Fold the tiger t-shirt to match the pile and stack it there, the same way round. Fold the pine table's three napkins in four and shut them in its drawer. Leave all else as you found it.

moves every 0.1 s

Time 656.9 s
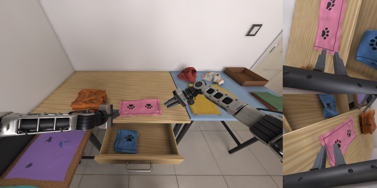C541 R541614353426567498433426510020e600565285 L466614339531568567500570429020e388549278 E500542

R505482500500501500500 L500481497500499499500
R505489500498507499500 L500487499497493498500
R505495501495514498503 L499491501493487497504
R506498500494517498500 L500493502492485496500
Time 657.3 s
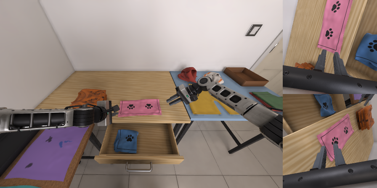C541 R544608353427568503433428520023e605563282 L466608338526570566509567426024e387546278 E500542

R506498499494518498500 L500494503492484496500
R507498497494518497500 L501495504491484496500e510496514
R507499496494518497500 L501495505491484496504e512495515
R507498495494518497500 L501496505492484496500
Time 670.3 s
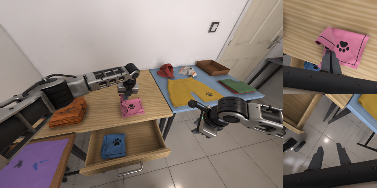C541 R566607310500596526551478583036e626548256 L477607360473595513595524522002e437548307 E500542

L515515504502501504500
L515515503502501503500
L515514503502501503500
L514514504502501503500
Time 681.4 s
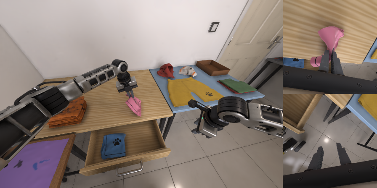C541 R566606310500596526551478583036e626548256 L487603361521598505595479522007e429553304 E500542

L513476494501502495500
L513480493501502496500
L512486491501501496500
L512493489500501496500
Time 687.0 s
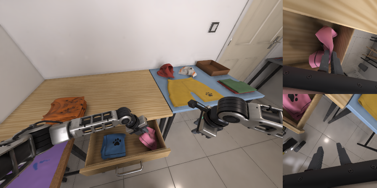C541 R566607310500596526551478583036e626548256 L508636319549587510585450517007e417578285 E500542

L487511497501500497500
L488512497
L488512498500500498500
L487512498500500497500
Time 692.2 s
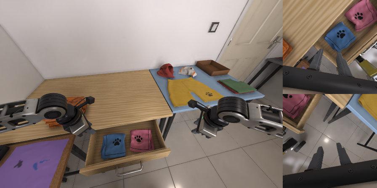C541 R566606310500596526551478583036e626548256 L441606309508598520565510424036e377544260 E500542

L479497502507514511500
L480498502506513509500
L488500501503508506500
L496500501
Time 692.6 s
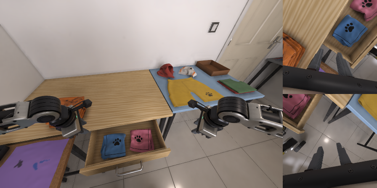C541 R566606310500596526551478583036e626548256 L435606310500597526550522416036e375542256 E500542

hold
hold
hold
B499500503
B498500507
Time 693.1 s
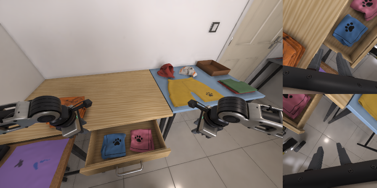C541 R566607310500596526551478583036e626548256 L435605310500597526550522417036e375542256 E500542

B497500512
B495500517
B493500522
L500500499 B492500526
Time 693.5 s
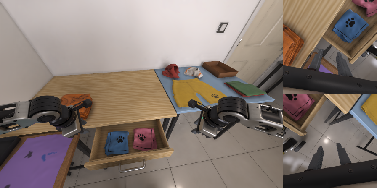C541 R566606310500596526551478583036e627548255 L435605310500597526551522417036e376542258 E500542

B491500531
R499500501 B489499536
B488499540
B487500544
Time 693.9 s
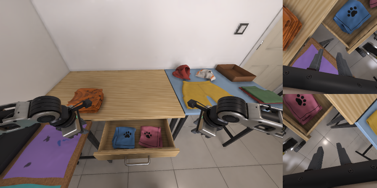C541 R566606310500596526551478583036e627548255 L435605310500597526551522417036e376542259 E500542

L499500500 B486500548
B484499553
B483499557
B482499560
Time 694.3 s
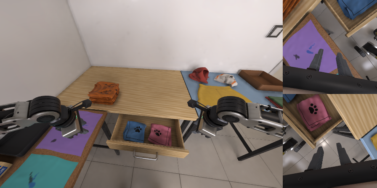C541 R566606310500596526551478583036e627548255 L435605310500597526551522417036e376542259 E500542

B481499563
B480499567
L500500499 B480498570
B479498572
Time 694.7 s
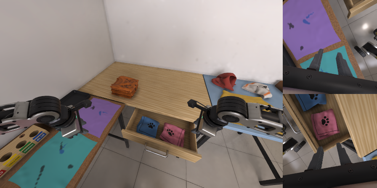C541 R566606310500597526551478583036e627548254 L435605309500597526551522417036e376542260 E500542

B478498575
B477499578
R499500500 B476499580
B476498581
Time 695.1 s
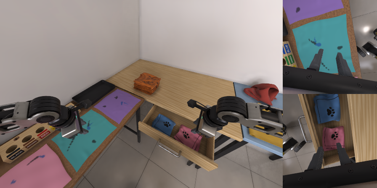C541 R566607310500597526551478583036e627548254 L435606309501597526551522417036e376541261 E500542

B476498582
B475498584
B475498585
B475498585
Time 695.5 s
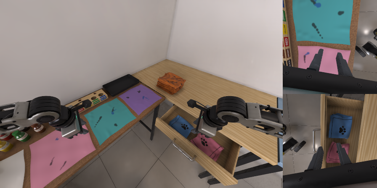C541 R566606311500597526551478583036e627549254 L435606309501597526551522417036e376542261 E500542

B475498586
B475498586
B475498586
B474498585
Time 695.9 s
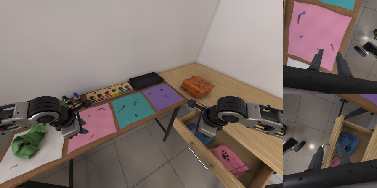C541 R566607310500597526551478583036e627549254 L435606309501597526551522417036e376542261 E500542

B475498584
B475498583
B476498582
B476498581
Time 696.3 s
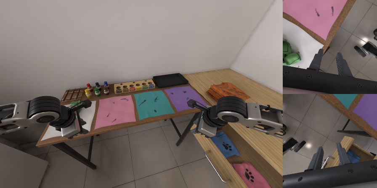C541 R566607310500597526551478583036e627549254 L435605309501597526551522417036e376542261 E500542

B477499579
B478499577
B478498574
B479498571
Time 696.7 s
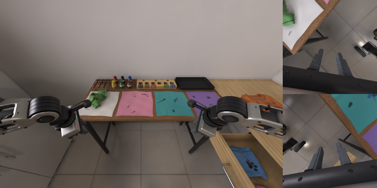C541 R566607310500597526551478583036e627549255 L435606309501597526551522417036e376541260 E500542

B480499568
B481499565
B481499562
B482499559
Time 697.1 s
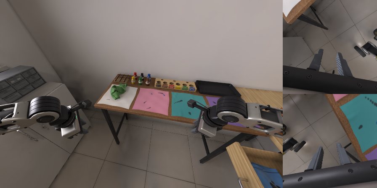C541 R566607310500597526551478583036e627549255 L435605309501597526551522417036e376542259 E500542

R501500500 B484499555
R501500500 B485499551
B486500547
B487500543
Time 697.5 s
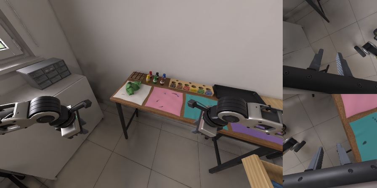C541 R566607310500596526551478583036e627548255 L435605309500597526551522417036e376542258 E500542

B489500538
L501500501 B490499534
B492500529
B493500524
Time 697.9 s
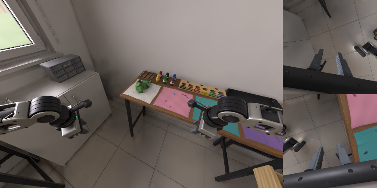C541 R566607310500596526551478583036e626548256 L435605310500597526551522417036e375542257 E500542

R500500500 B494500520
B495500515
R501500499 B497500510
B499500505
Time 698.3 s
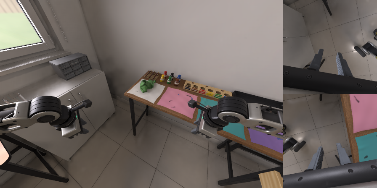C541 R566606310500596526551477583036e626548256 L435605310500597526551522417036e375542256 E500542

B504500501
B514500500
B527500500
L500501502500500500500 B540500500
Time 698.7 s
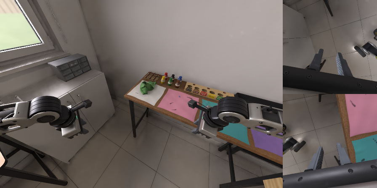C541 R566606310500596527551477583036e626548254 L435605310500597526551522417036e375542254 E500542

B550500500
B558500500
B561500501
B561500501
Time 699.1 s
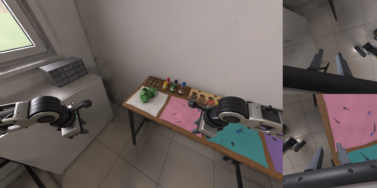C541 R566607310500596526551478583036e626548252 L435605310500597526551522417036e375542252 E500542

B558500500
B553500500
B544500500
B532500500
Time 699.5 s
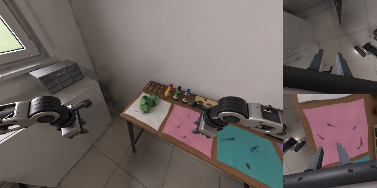C541 R566607310500597526551478583036e626548254 L435606309500597526551522417036e375542253 E500542

B519500500
hold
hold
R486502507499496499500 B500500500
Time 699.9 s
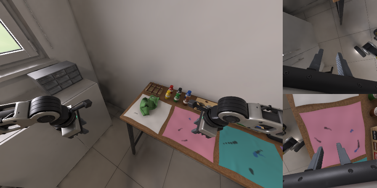C541 R565607311500597526550478583036e626548257 L435605310500597526550522417036e375542256 E500542

R472505516497491499500
R466506521496489498500
R467505519497489498500
R467505517497489498500
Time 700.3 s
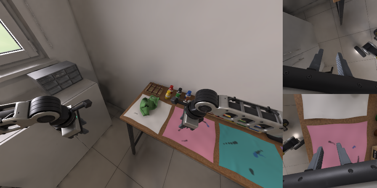C541 R551609319498598521535481592036e617557271 L435605310500597526551522417036e375542256 E500542

R468505519497489498500
R467505519497490499500
R467505518497490499503
R468505519498489499500
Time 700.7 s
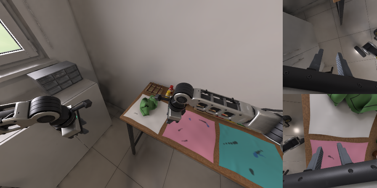C541 R537611327498599516520485597039e603562284 L435605310500597526551522417036e375542256 E500542

R468506519498489498500
R468505519497490498500
R467505519497490499500
R468505519497489499500
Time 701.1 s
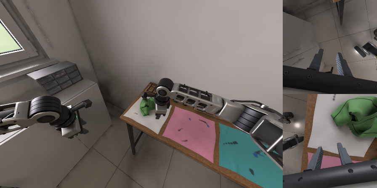C541 R522614335498599510504490599039e588563294 L435605310500597526551522417036e375542256 E500542

R468505518497489498500
R468505519498490498500
R470505517498491499500
R481503510499494500500
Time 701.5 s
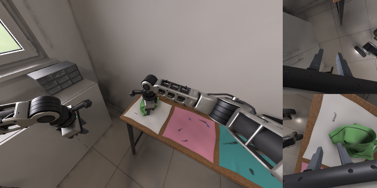C541 R509616343499600506489494599039e572562301 L435605310500597526551522417036e375542256 E500542

hold
R500499501
hold
R500502500500500500500
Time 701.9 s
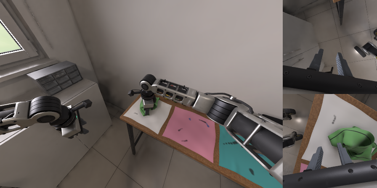C541 R509616343499600506488494599039e570562301 L435605310500597526551522417036e375542256 E500542

R500511498
R500520497
R500522497
R500520497
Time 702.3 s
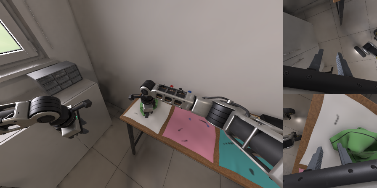C541 R509624342499600506488494599039e570565300 L435605310500597526551522417036e375542256 E500542

R501515498e500503499
R501512500
R500509501
R499508500
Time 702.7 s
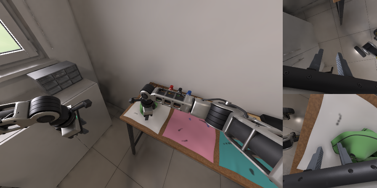C541 R509629342499600506488494599039e569566299 L435605310500597526551522417036e375542256 E500542

R500506500
R500506500
R500505500
R500503500
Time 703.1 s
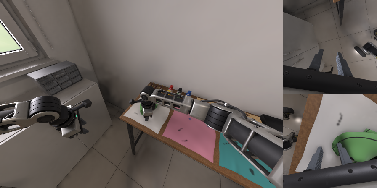C541 R509631342499600506488494599039e569567299 L435605310500597526551522417036e375542256 E500542

R500502500
hold
hold
R500501500500500500497
hold
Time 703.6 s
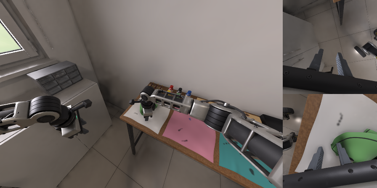C541 R509631342499600506488494599036e569568299 L435605310500597526551522417036e375542256 E500542

R500501500500500500495
R500501501
R500501502500500500496
hold
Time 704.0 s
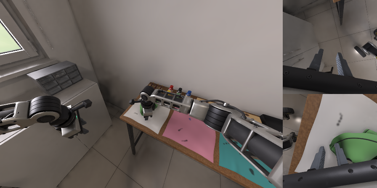C541 R509631342499600506488494599027e568568299 L435605310500597526551522417036e375542256 E500542

R500500503500500500495
R499501504
R499501504501500500495
R499500504
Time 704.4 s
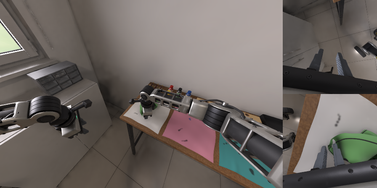C541 R509631344499600506488494599017e567567299 L435605310500597526551522417036e375542256 E500542

R500501503500500500496
R500501503
R500501504500500500493
R500501505500500500493
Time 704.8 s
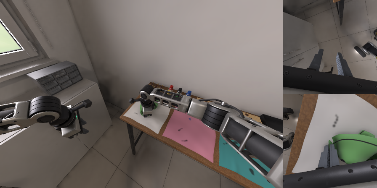C541 R508631345499600506488494599003e567567299 L435605310500597526551522417036e375542256 E500542

R500501504500500500495
hold
hold
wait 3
R500495500
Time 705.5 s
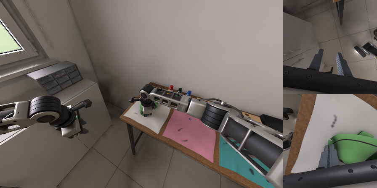C541 R508631345499600506488494599002e566567300 L435605310500597526551522417036e375542256 E500542

R500487500
R501482500
R501481500
R501480499
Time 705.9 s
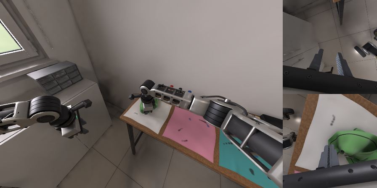C541 R509624345499600506488494599002e568564300 L435605310500597526551522417036e375542256 E500542

R500479499
R500478500
R500477500500501500500
R500474500501502502500
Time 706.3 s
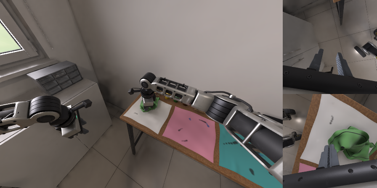C541 R509613345499600506489494599002e569561302 L435605310500597526551522417036e375542256 E500542

R500472499502503505500
R501470500502504506500
R500468500501504506500
R500466500501504505500
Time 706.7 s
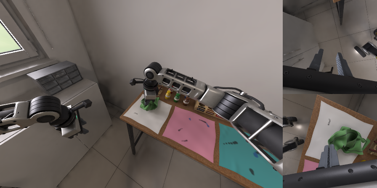C541 R509600345491599509495490599002e574558302 L435605310500597526551522417036e375542256 E500542

R500465499502504505500e510486502
R500463499502504506500
R500463499501504506500
R501464500501504505500
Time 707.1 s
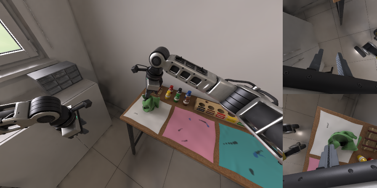C541 R509584345483598513502487599002e578552303 L435605310500597526551522417036e375542256 E500542

R501464500502504505500
R501465499502504506500
R501466500502504506500
R501469500501503505500
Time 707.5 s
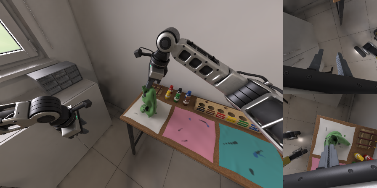C541 R509569345476596517509485598002e580547304 L435605310500597526551522417036e375542256 E500542

R500470499501503504500
R500470498502503504500
R501470498502503504500
R501471498501503504500
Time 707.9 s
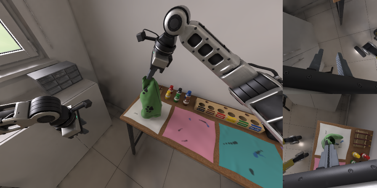C541 R510555344471593520514483598002e581542304 L435605310500597526551522417036e375542256 E500542

R500471498501503505500e504481501
R500472497501503505500e509478499
R501472496501503504500e506482499
R500472496501503504500e502486500
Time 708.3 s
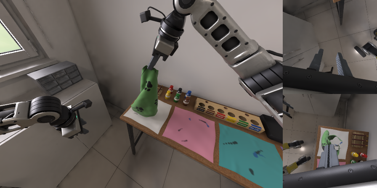C541 R510543342466591523520483597002e583535304 L435606310500597526551522417036e375542256 E500542

R499472496502503504500
R500473496502503504500
R500473495501503505500
R500474495501503505500e503484498
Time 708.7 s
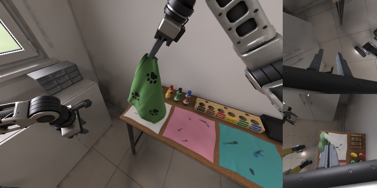C541 R510531340460588527525482595002e583529304 L435605310500597526551522417036e375542256 E500542

R500474496502503504500e507481496
R500475495501503504500e504483497
R500477495501502504500e501486498
R500487497
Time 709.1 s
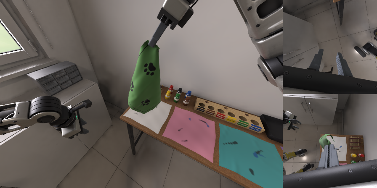C541 R510521338457585530530482594002e585522303 L435605310500597526551522417036e375542256 E500542

hold
R500500500
hold
hold
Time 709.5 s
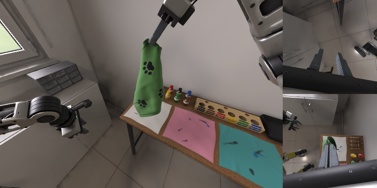C541 R510520338457585530530482594002e585521303 L435605310500597526551522417036e375542256 E500542

R500500500500501500500
hold
hold
B497500500
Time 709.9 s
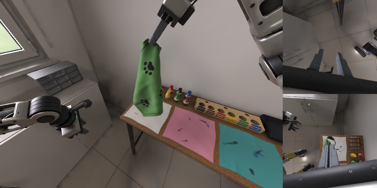C541 R510520338457585530531482594002e585521303 L435605310500597526551522417036e375542256 E500542

B488500500
B476500500
B464500500
B454500501
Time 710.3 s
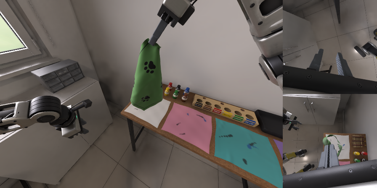C541 R510520338457585530530482594002e585521305 L435605310500597526551522417036e375542258 E500542

B446500501
B440500501
B437500500
B436500500
